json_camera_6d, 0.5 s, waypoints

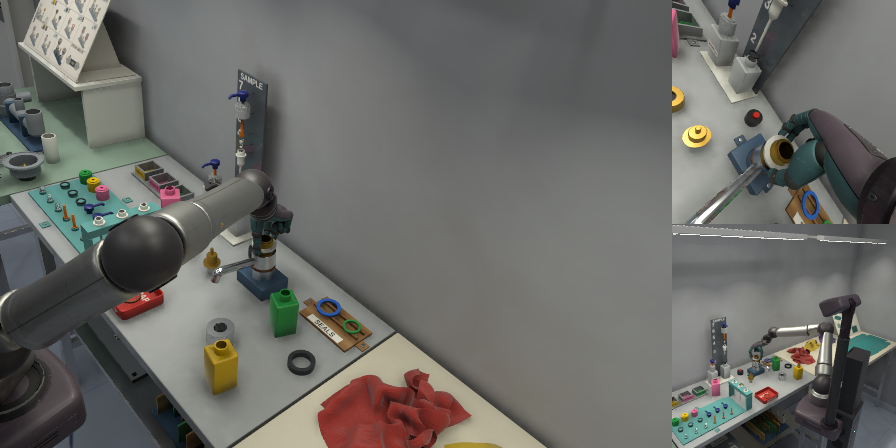R -163 41 1220, -12 82 56, 31 -51 80, 50, tips 15 12 125, 24 78 125, 6 77 125, -9 40 60, -21 40 54. Base. Camera 857, 13 -82 -55
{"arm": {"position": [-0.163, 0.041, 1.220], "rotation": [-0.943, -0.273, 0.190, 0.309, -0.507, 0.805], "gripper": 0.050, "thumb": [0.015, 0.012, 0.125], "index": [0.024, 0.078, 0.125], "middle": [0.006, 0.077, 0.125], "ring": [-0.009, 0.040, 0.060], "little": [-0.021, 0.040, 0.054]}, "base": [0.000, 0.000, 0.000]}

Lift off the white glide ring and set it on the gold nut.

{"arm": {"position": [-0.190, -0.011, 1.202], "rotation": [-0.958, -0.247, 0.144, 0.257, -0.522, 0.813], "gripper": 0.035, "thumb": [0.016, 0.024, 0.124], "index": [0.024, 0.072, 0.125], "middle": [0.006, 0.071, 0.124], "ring": [-0.010, 0.042, 0.057], "little": [-0.021, 0.041, 0.052]}, "base": [0.000, 0.000, 0.000]}
